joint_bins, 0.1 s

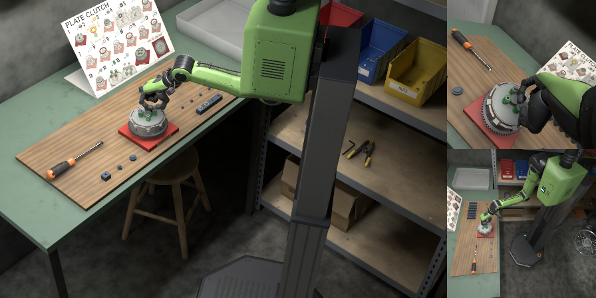R joints -5 11 106 -65 18, 458 -232 967, 0 0 -100, 97 -23 0, 0, tips 12 37 107, 26 53 108, 6 43 72, -10 41 64. Torso joints 931. Base. Camera -65 1304 2317, 13 -71 -69, -98 -21 4

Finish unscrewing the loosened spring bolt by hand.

128 128 128 128 128 0 128 128 128 128 128 128 128 128 128 128 128 128 128 128 128 128
